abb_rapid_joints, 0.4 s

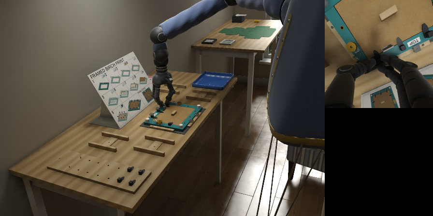R joints 92 64 -115 101 -68 -3 80, 682 -521 41, 0 0 -100, 70 72 0, 8, tips 0 -20 177, 15 14 178, -15 7 176. Torso joints 817. Base. Camera 228 1042 773, 26 -87 -43, -96 -26 -6
MoveAbsJ [92.3,64.2,-114.7,100.5,-67.6,-3.2,79.6], vmax, fine, tool0;
g_MoveTo 7.5;
Set_thumb [0.0,-19.6,176.6];
Set_index [15.2,13.9,178.4];
Set_middle [-15.2,7.1,176.3];
Set_torso [817.2];
Set_base [0.0,0.0,0.0];

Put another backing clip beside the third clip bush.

MoveAbsJ [92.4,64.3,-114.6,100.6,-67.8,-3.1,79.6], vmax, fine, tool0;
g_MoveTo 6.8;
Set_thumb [0.0,-19.9,176.8];
Set_index [15.2,13.3,178.5];
Set_middle [-15.2,7.6,176.7];
